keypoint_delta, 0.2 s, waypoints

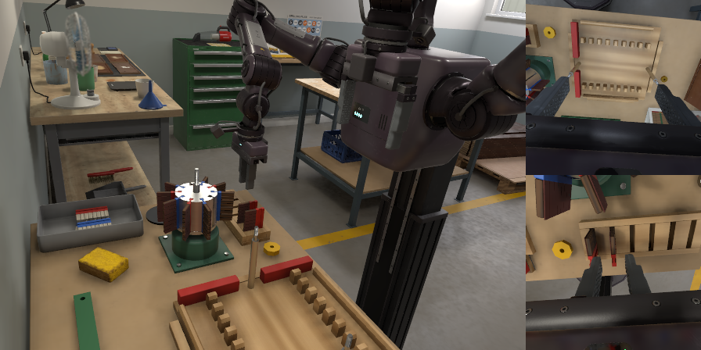R -2 455 919, 0 100 1, -47 0 88, 29. L 183 185 600, 0 100 0, 46 0 -89, 110. Base. Camera 609, 4 43 90, 100 -9 0

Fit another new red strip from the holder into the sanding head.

R500530500500499500501500500 L499500500500501499500501499 B500500500
